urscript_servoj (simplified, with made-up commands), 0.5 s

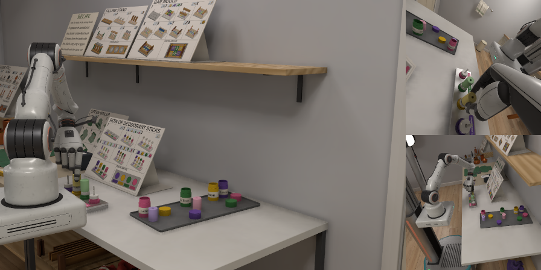R joints -61 45 81 -44 112 134, 349 411 99, -1 -4 -100, -29 -96 4, 14, tips 21 41 176, 22 90 178, 9 64 89, -14 60 80, -31 59 72. Torso joints 517. Base. Camera -337 -1416 626, 57 80 -19, 82 -58 1
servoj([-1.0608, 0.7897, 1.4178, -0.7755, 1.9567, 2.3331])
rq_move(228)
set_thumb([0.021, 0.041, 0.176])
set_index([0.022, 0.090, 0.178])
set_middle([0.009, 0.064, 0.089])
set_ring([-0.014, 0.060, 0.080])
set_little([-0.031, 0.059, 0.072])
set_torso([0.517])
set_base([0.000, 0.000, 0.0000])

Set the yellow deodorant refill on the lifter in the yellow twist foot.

servoj([-1.0610, 0.7943, 1.4209, -0.7666, 1.9404, 2.3409])
rq_move(255)
set_thumb([0.021, 0.043, 0.176])
set_index([0.022, 0.088, 0.178])
set_ring([-0.014, 0.061, 0.079])
set_little([-0.030, 0.059, 0.073])
set_base([0.000, 0.000, 0.0002])
